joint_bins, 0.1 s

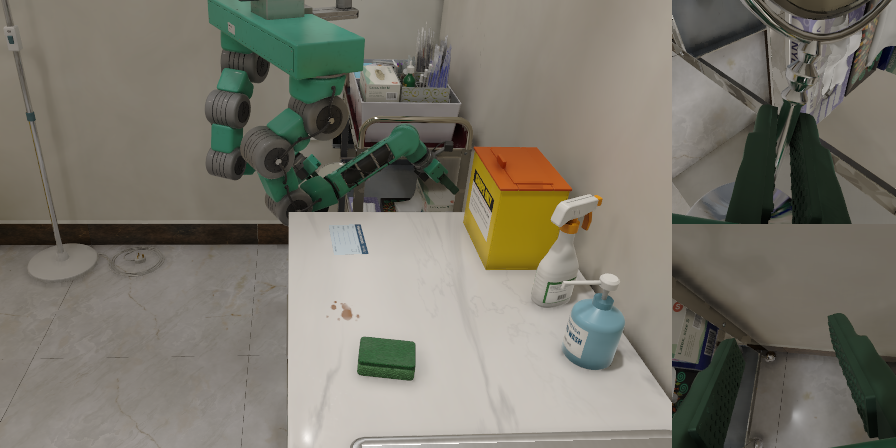R joints -1 -60 67 105 150 81 -14, 449 -251 810, 70 -9 -71, -14 -99 0, 60. L joints 38 -45 23 106 79 -99 -152, 301 247 587, 50 -55 -67, 45 -50 74, 11. Torso joints 124. Base. Camera -695 -1527 1647, 44 74 -51, 87 -49 4

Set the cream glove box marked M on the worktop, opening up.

126 129 130 132 130 137 120 137 129 127 129 130 129 126 130 0 125 128 128 128
